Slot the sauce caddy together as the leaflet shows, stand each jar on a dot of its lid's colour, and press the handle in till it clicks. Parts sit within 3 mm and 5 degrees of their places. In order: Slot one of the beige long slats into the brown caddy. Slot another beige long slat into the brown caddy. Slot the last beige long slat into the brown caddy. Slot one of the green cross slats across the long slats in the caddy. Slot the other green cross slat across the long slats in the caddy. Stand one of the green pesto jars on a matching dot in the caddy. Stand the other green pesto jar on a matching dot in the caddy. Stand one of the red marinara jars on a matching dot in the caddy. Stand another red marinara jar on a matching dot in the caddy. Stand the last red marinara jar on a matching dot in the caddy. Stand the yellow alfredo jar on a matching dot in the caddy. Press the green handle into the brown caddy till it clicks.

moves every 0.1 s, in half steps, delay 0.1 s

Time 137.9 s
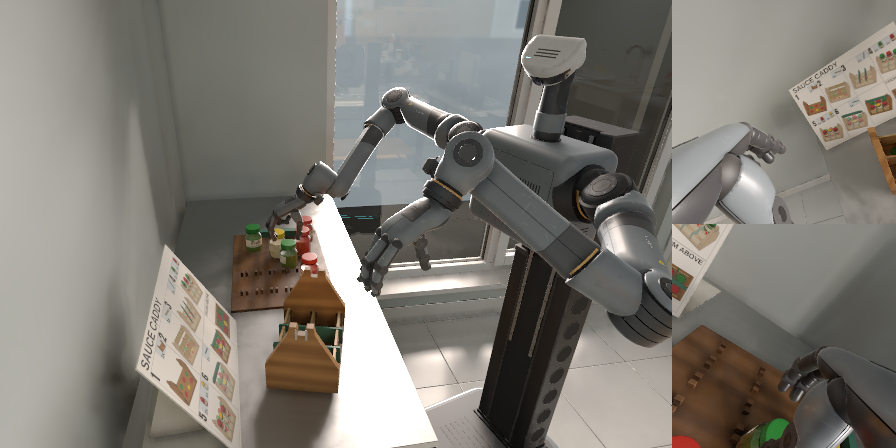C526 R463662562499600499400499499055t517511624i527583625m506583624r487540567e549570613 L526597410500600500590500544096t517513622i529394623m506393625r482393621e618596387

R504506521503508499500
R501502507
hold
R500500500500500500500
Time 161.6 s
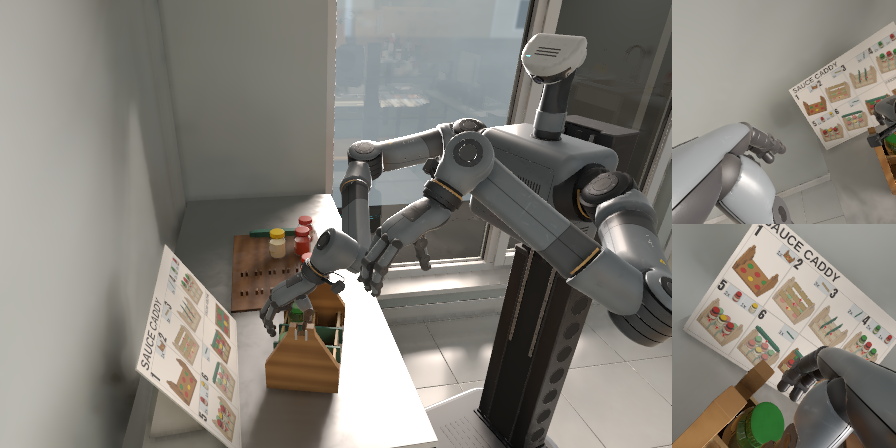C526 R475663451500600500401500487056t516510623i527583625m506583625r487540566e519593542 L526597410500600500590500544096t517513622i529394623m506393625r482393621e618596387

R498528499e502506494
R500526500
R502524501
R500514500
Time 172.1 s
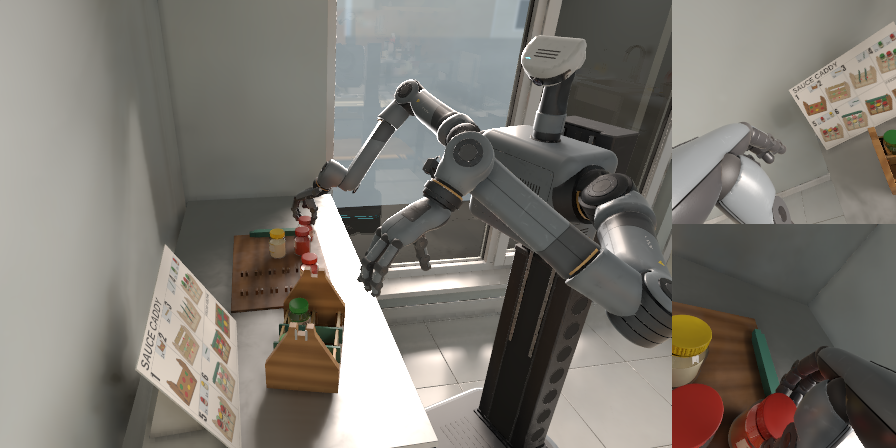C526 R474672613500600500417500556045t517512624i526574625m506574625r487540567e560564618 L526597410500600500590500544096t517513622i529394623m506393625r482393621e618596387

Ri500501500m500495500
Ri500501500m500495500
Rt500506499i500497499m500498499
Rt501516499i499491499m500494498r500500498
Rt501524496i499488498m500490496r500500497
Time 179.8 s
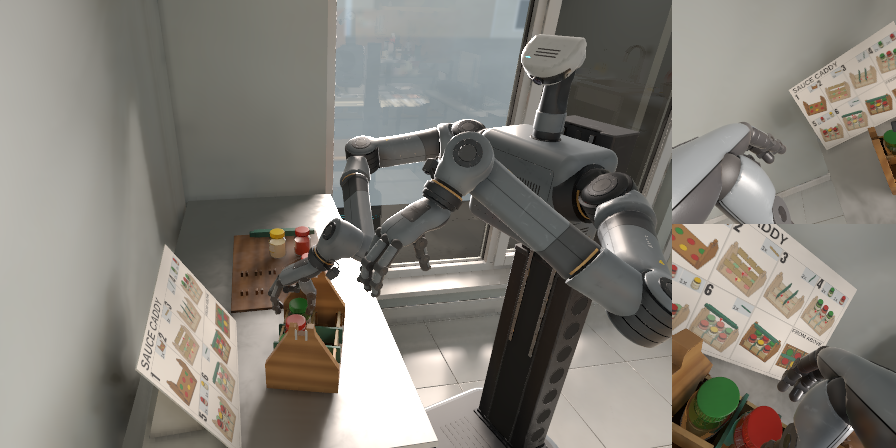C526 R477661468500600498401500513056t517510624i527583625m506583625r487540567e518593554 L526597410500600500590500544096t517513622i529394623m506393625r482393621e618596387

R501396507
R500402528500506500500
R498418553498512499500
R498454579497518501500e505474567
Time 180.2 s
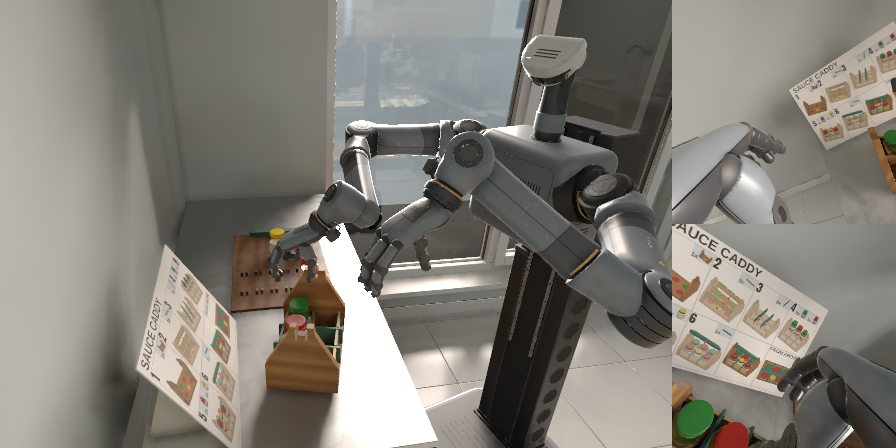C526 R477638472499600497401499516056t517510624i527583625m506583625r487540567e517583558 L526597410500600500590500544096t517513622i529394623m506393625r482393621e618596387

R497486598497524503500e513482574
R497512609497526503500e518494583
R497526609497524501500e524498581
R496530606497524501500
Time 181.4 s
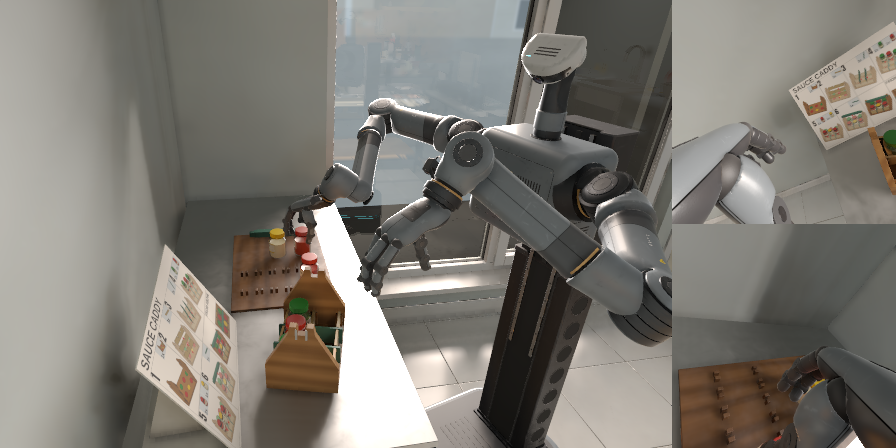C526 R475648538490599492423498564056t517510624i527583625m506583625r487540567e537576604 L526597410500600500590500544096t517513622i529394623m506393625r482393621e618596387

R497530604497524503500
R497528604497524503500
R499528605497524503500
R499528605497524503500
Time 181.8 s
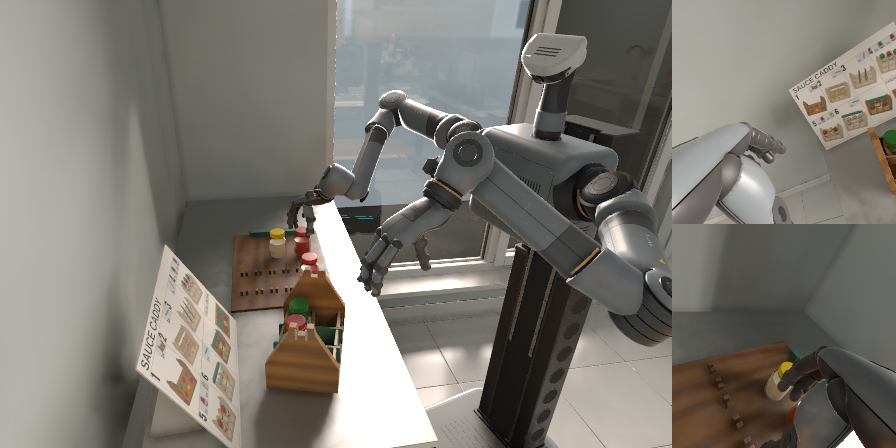C526 R474655560487599491436498577056t517510624i527583625m506583625r487540567e546572612 L526597410500600500590500544096t517513622i529394623m506393625r482393621e618596387

R498528602497524503500
R498528596497522503500
R498524585497518503500
R498518570497516501500
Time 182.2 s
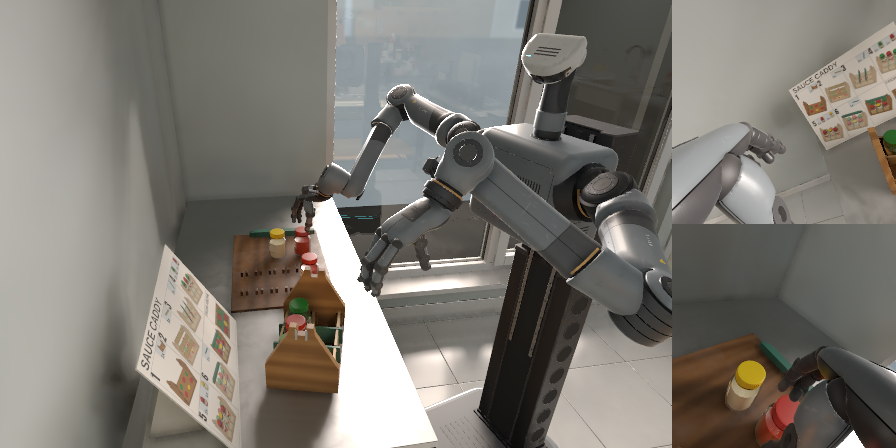C526 R473661582483598491449499586056t517510624i527583625m506583625r487540567e553568616 L526597410500600500590500544096t517513622i529394623m506393625r482393621e618596387

R499514551497512501500
R502508527499506502500
R501502509
hold
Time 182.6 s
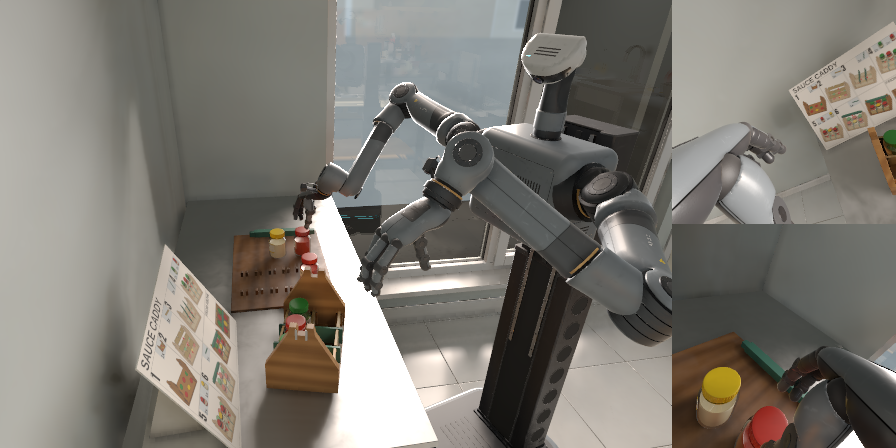C526 R473663591481598490456500590056t517510624i527583625m506583625r487540567e555566617 L526597410500600500590500544096t517513622i529394623m506393625r482393621e618596387

hold
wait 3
R499500497
hold
R500500500
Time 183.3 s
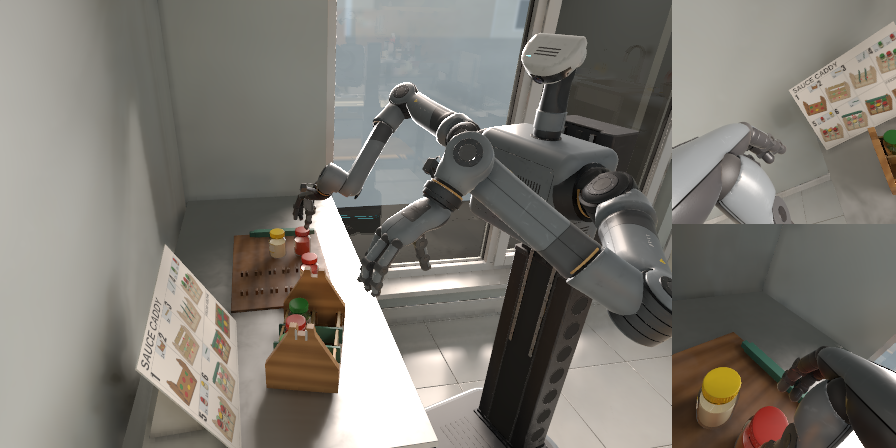C526 R473664591481598491456500590056t517510624i527583625m506583625r487540567e555566617 L526597410500600500590500544096t517513622i529394623m506393625r482393621e618596387

hold
hold
R499516502
R499534502
R502542501
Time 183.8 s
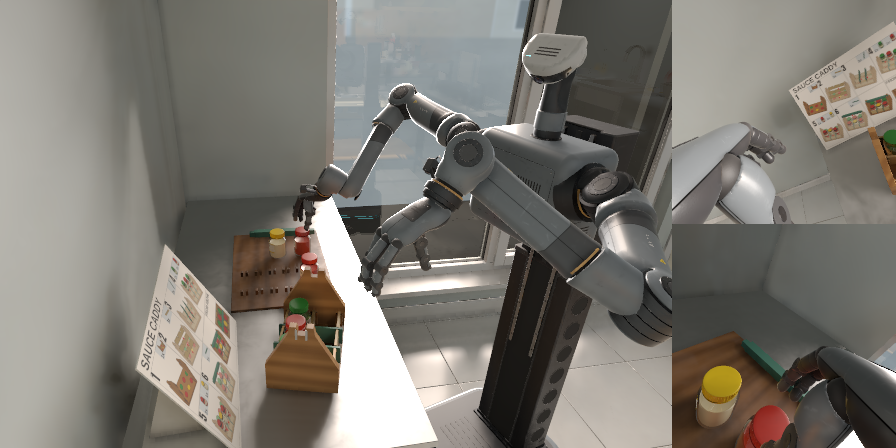C526 R473666591481598491456500590056t517510624i527583625m506583625r487540567e555567616 L526597410500600500590500544096t517513622i529394623m506393625r482393621e618596387

R499536502
R500522500
hold
hold
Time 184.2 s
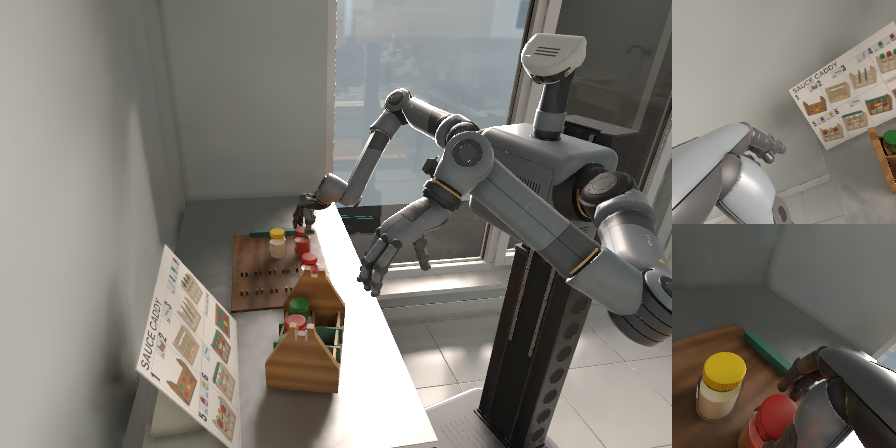C526 R473672591481598491456500590056t517510624i527583625m506583625r487540567e552571616 L526597410500600500590500544096t517513622i529394623m506393625r482393621e618596387

hold
R500500500t500503500i500498500m500496500
Rt500505500i500496500m500494500
Ri500496500
Rt500499500i500495500m500494499
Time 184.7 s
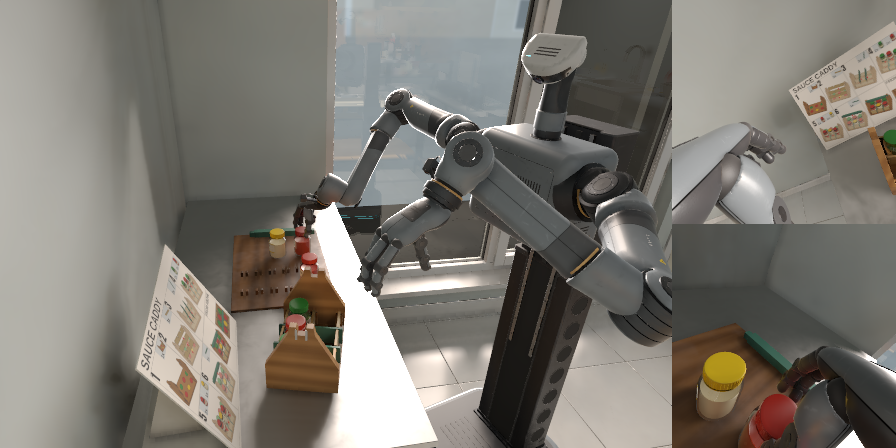C526 R473672591481598491456500590052t517512624i527581625m506580625r487540567e552571616 L526597410500600500590500544096t517513622i529394623m506393625r482393621e618596387

Rt500499500i500495500m500494500
Ri499494500m500494500
Ri499494500m500495500
Ri499494500m500500499
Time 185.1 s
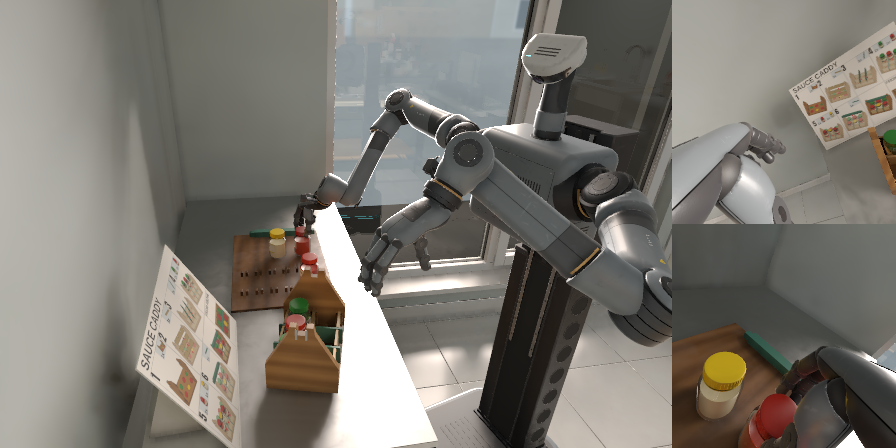C526 R473672591481598491456500590046t516512624i526576625m506573625r487540567e552571616 L526597410500600500590500544096t517513622i529394623m506393625r482393621e618596387

Rt500502500i500498500m500498500
Rt501512499i500496499m500495499r500500499
Rt502521497i499492498m500490497r500500497
Rt502526496i499488497m500488496
R500496500t502524496r500500497
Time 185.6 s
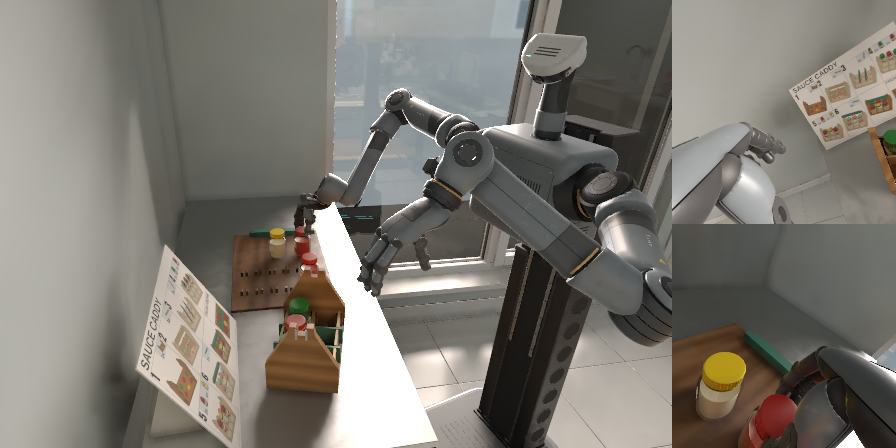C526 R473672591481598491456500590041t517514624i526572625m506571625r487540565e552571616 L526597410500600500590500544096t517513622i529394623m506393625r482393621e618596387

R500480500t502525495i499486496m500486495r500500497
R500460500i499486497r500500497
R500440500r500500497
R503424499
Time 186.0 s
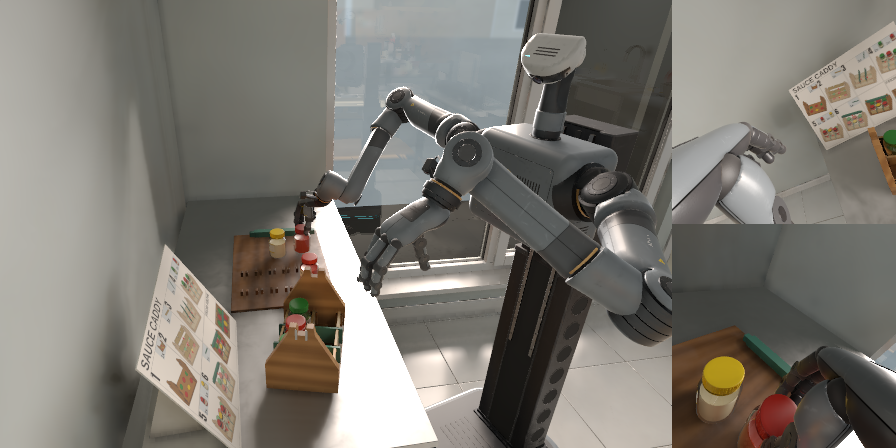C526 R473669591481598490456500590040t516514624i526572625m506570625r487540561e554569616 L525597410500600500590500544096t517513622i529394623m506393625r482393621e618596387

R500408496t502526495r500501497
R496400488
R486414460501498498500
R475438428501494498500r500501499
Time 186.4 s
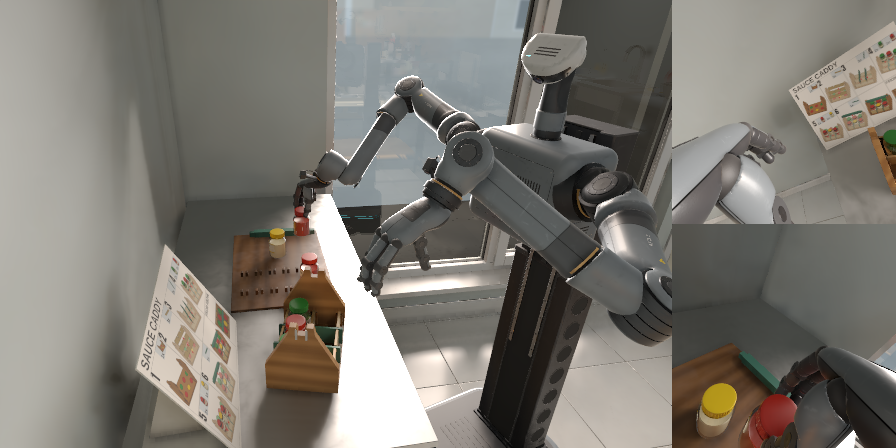C526 R472650590481598491456500590040t516514624i526572625m506570625r487541558e560560617 L526597410500600500590500544096t517513622i529394623m506393625r482393621e618596387

R467468405500492500500
R461488398500492500500
R460498396500494500500
R463498394500494500500
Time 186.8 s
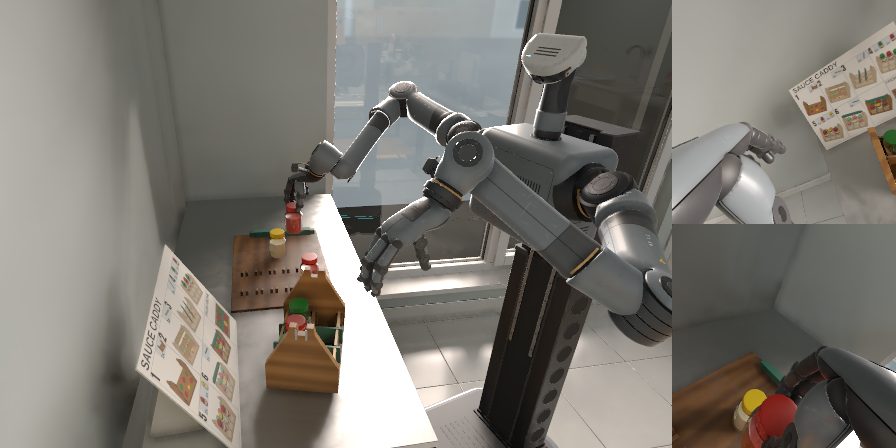C526 R466642572482598490451500587040t516514624i526571625m506570625r487542557e551566614 L526597410500600500590500544096t517513622i529394623m506393625r482393621e618596387

R466496396500492500500e433542447
R469496395499490502500
R472496394499490502500
R477496392500492500500
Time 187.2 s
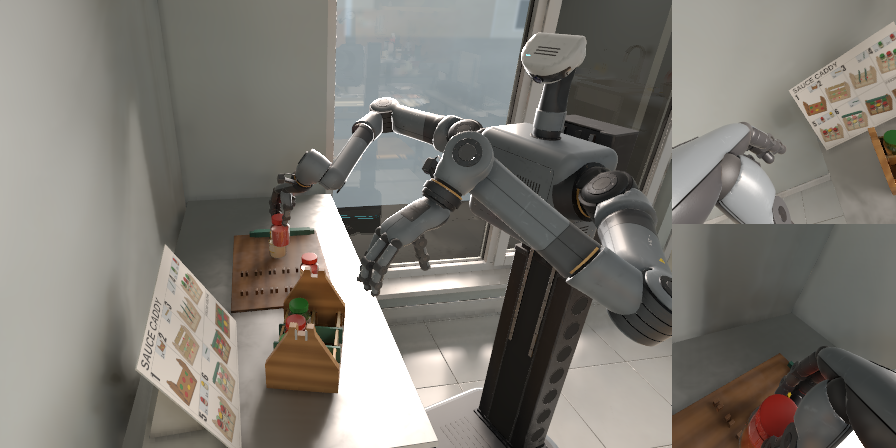C526 R458642549483598489446500584040t516514624i526571625m506570625r487542557e536577603 L526597410500600500590500544096t517513622i529394623m506393625r482393621e618595387

R486496391500492500500
R495498390499492502500e459520430
R505496390499490502500
R514494391499490502500
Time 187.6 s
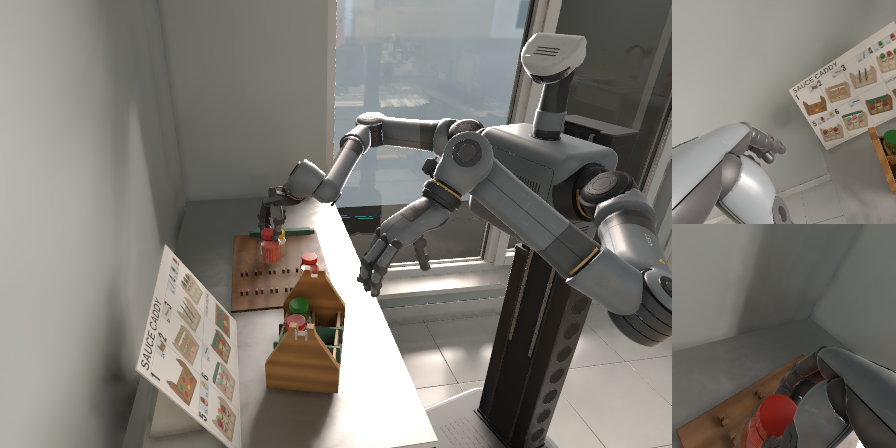C526 R454642526484598488441500581040t516514624i526571625m506570625r487542557e526584588 L525597410500600500590500544096t517513622i529394623m506393625r482393621e618596387

R523496395500492500500
R531496396500492500500
R539496397497490501500e484506433
R547496400497490501500
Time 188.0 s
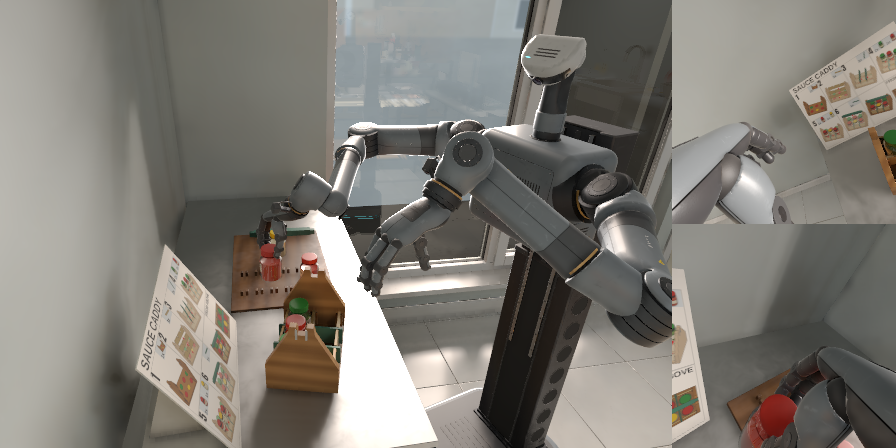C526 R459642503485598487436500577040t516514624i526571625m506570625r487542557e520588572 L526597410500600500590500544096t517513622i529394623m506393625r482393621e618596387

R555496406500492500500
R561496408500492500500
R563496409499492502500e499510433
R564498410498492499500e502506432
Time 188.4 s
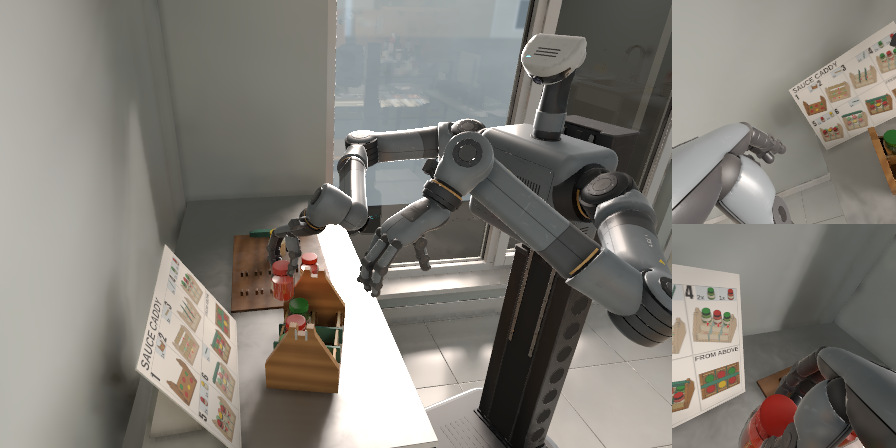C526 R470641482485598486431500573040t516514624i526571625m506570625r487542557e518590558 L526597410500600500590500544096t517513622i529394623m506393625r482393621e618596387

R566498412498492499500e505504429
R566498412500492500500e509502428
R562504415500492500500
R557516424500492500500
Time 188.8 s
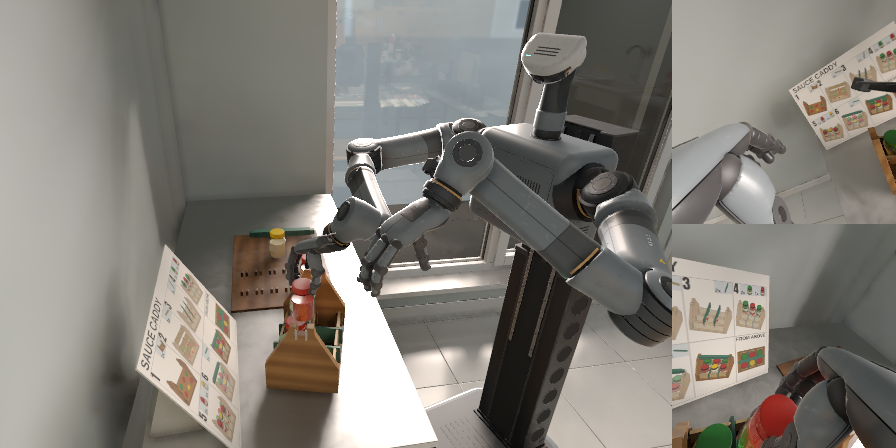C526 R484641462486598485427500569040t516514624i526571625m506570625r487542557e519591542 L526597410500600500590500544096t517513622i529394623m506393625r482393621e618596387

R538540448
R519558475
R507558494e508522490
R502546501e505516498
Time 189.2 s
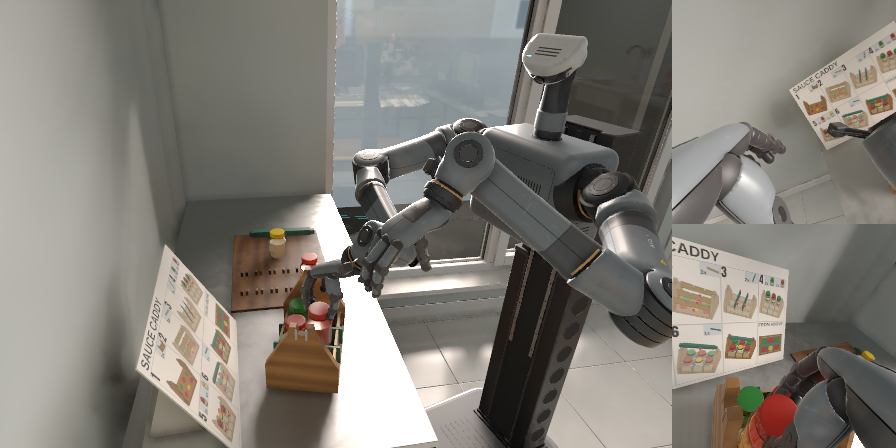C526 R493649450486598485425500566040t516514624i526571625m506570625r487542557e523596531 L526597410500600500590500544096t517513622i529394623m506393625r482393621e618596387

R501524503e502508501
hold
R500498500
hold
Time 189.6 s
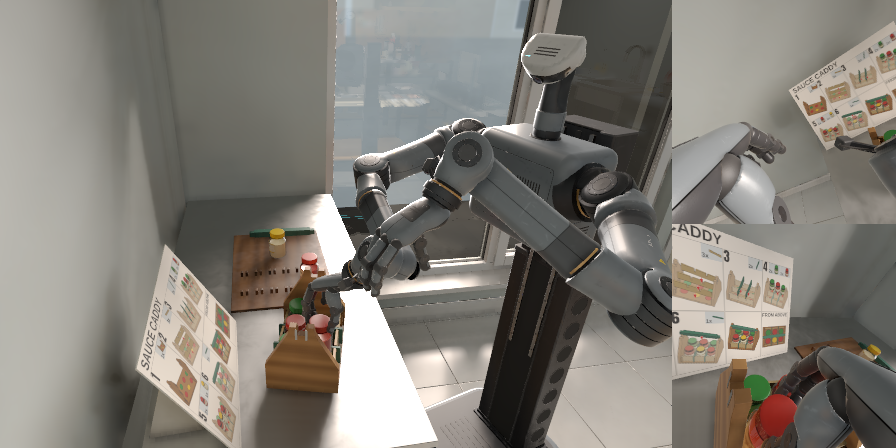C526 R493656450486598484425500566040t516514624i526571625m506570625r487542557e524598531 L526597410500600500590500544096t517513622i529394623m506393625r482393621e618596387

hold
R501506503
R501514503
R502518501
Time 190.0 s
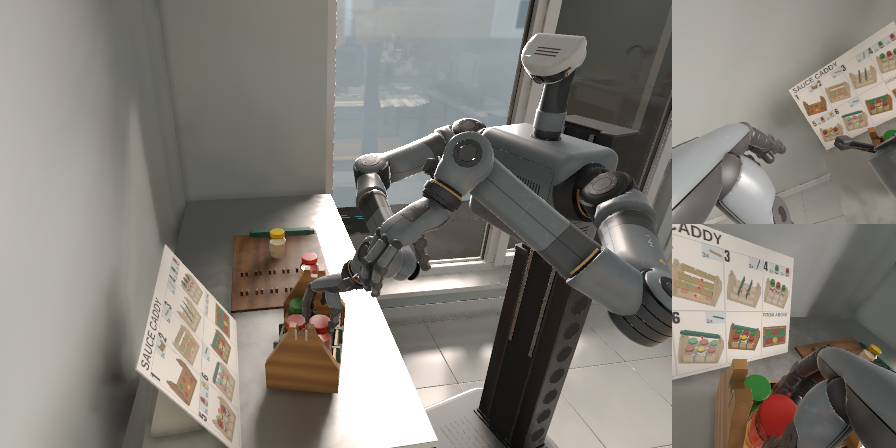C526 R493656450486598484425500566040t516514624i526571625m506570625r487542557e524598531 L526597410500600500590500544096t517513622i529394623m506393625r482393621e618596387

R502518501500498500500
R502524501
R500530500500500500500t504526495r500501499
R500532500
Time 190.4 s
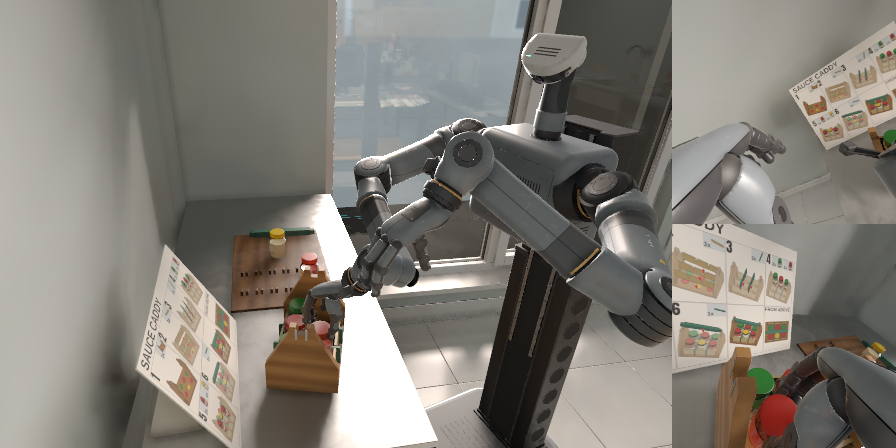C526 R493661450487598484424500565040t516514624i526571625m506570625r487542557e524601531 L526597410500600500590500544096t517513622i529394623m506393625r482393621e618596387

R502530501
R502524501
R502518501
R502510501
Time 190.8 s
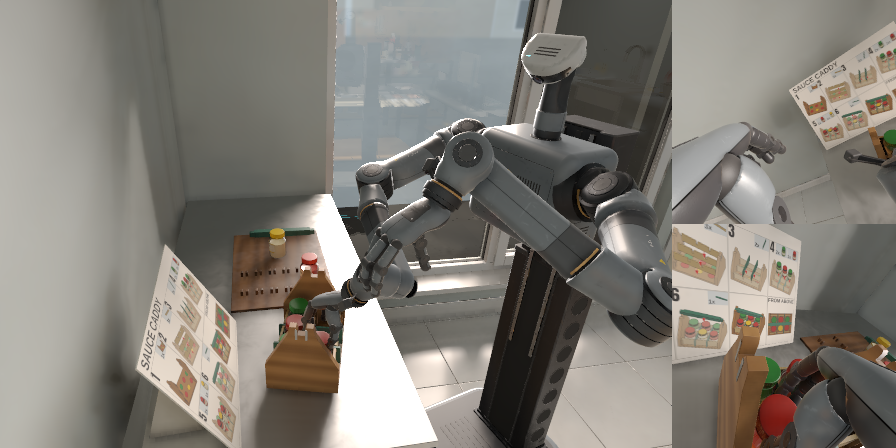C526 R493668450487598484425500566040t517514624i526571625m506570625r486543556e526604530 L526597410500600500590500544096t517513622i529394623m506393625r482393621e618596387

hold
hold
hold
hold
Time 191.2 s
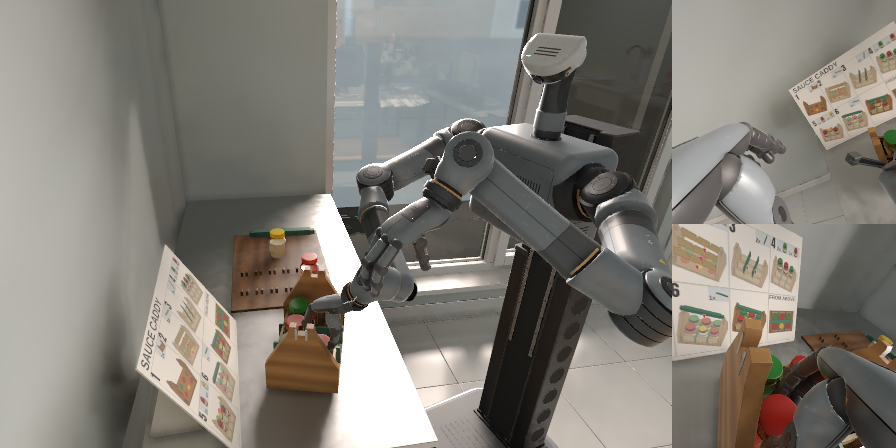C526 R493670450487598484425500566040t517514624i526571625m506570625r486543556e526605529 L526597410500600500590500544096t517513622i529394623m506393625r482393621e618596387

Rt501526495
R499496502
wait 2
R502498501
hold
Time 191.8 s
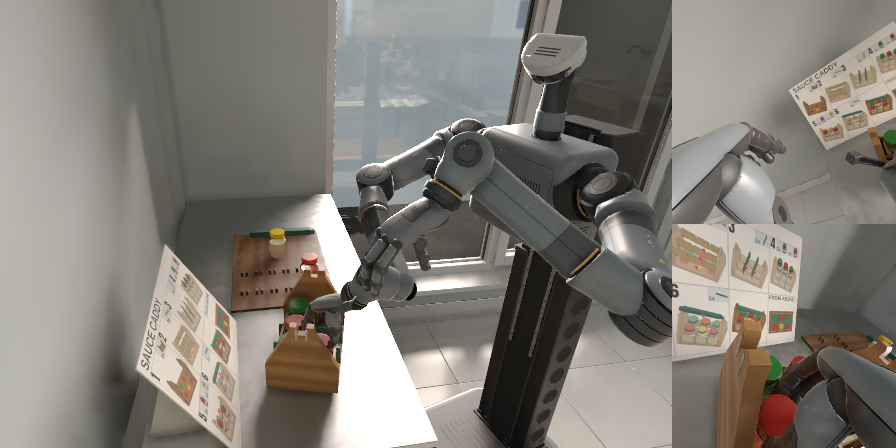C526 R493670450487598484425500566040t516514624i526571625m506570625r486543556e526604530 L526597410500600500590500544096t517513622i529394623m506393625r482393621e618596387

R502500501t502520497i499490498m500490497
Rt501507499i500497499m500496499
Rt500499500i500501500m500501500
Rt500499500i500501500m500501500
Rt500499500i500502500m500502500
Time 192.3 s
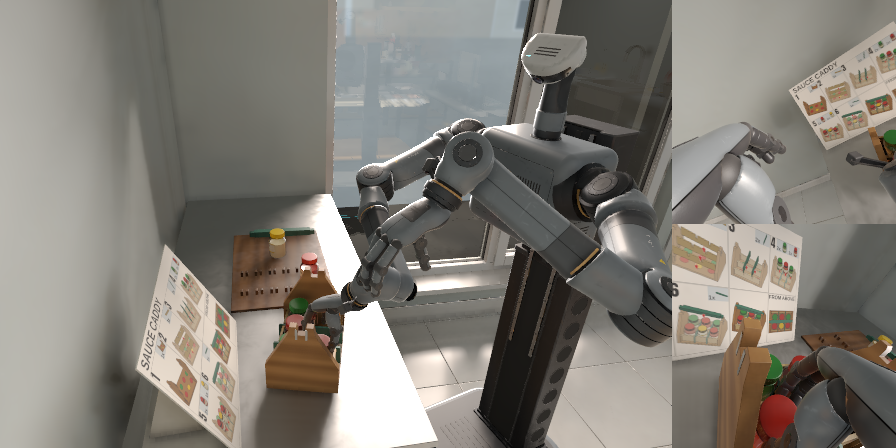C526 R493670450487598484425500566044t516512624i526573625m506572625r486543556e526605530 L526597410500600500590500544096t517513622i529394623m506393625r482393621e618596387

Rt500498500i500502500m500502500
Rt500495500i501507500m500507500r500499502
Ri501509500m500510500r500499505
Rt501499500r500499505
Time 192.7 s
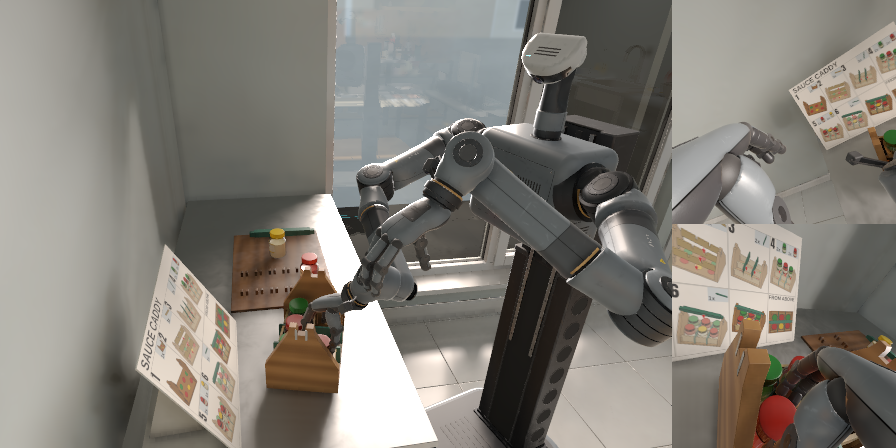C526 R493670450487598484425500566049t516510624i526576625m506575625r486543557e526605530 L526597410500600500590500544096t517513622i529394623m506393625r482393621e618596387

Rt501502500r500499505
R500496500r500499505
R500478500t500502500r500499505e494484500
R499458504
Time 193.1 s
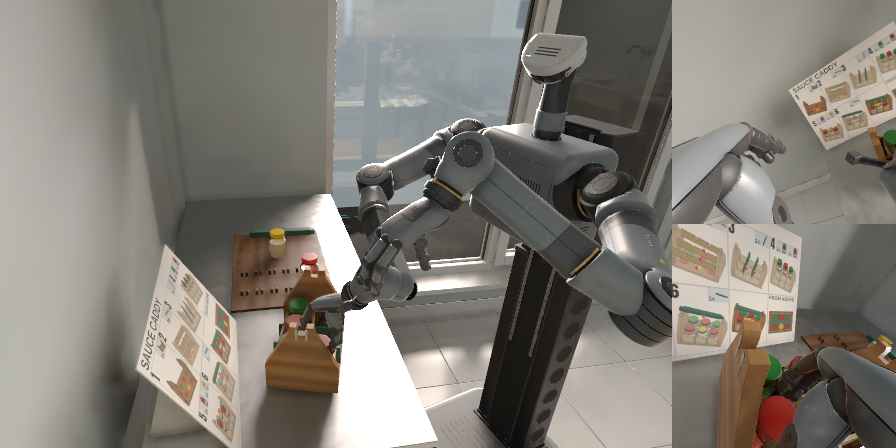C526 R493669450487598484425500566057t517509624i527583625m506583625r487541564e526604530 L526597410500600500590500544096t517513622i529394623m506393625r482393621e618596387

R484454517503494499500
R466460536508490497500
R445478556511484494500
R429496570512480492500e478472565
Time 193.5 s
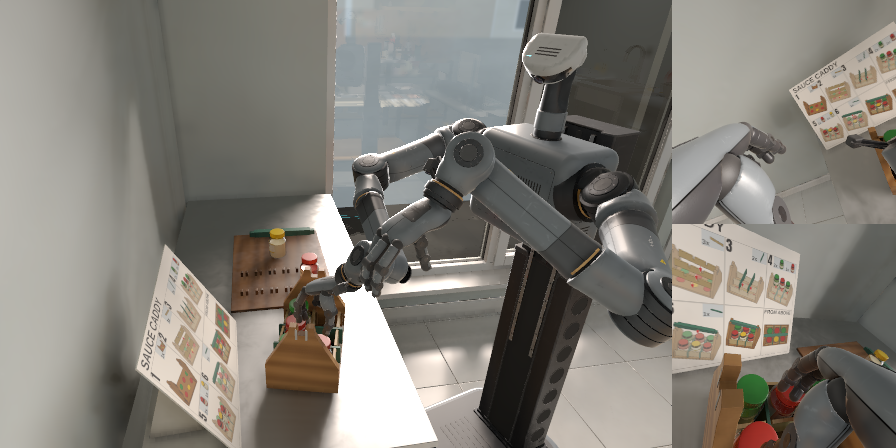C526 R488660455489599487421499561057t517510624i527583625m506583625r487540567e523599534 L526597410500600500590500544096t517513622i529394623m506393625r482393621e618596387

R424502577514478493500
R424502577514476493500
R427502579514476493500
R432502583513476494500e493480560
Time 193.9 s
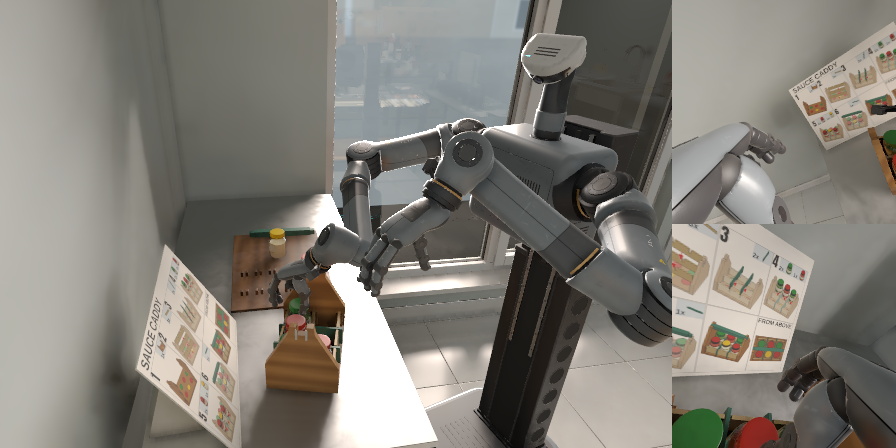C526 R472661472496600496412499547057t517510624i527583625m506583625r487540567e519594548 L526597410500600500590500544096t517513622i529394623m506393625r482393621e618596387

R441504588515476495500e496474563
R454504594516474493500
R470502600517474494500
R489502603517472496500
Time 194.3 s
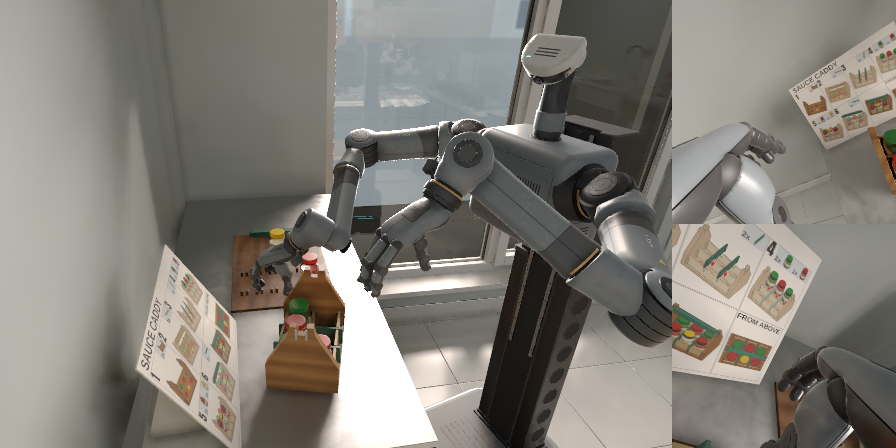C526 R460662492501600507404499529056t517510624i527583625m506583625r487540567e518590561 L526597410500600500590500544096t517513622i529394623m506393625r482393621e618596387

R510504603519472497500
R528504602519474497500e524472585
R541504596516476498500e529468583
R551504592516476498500e536470581
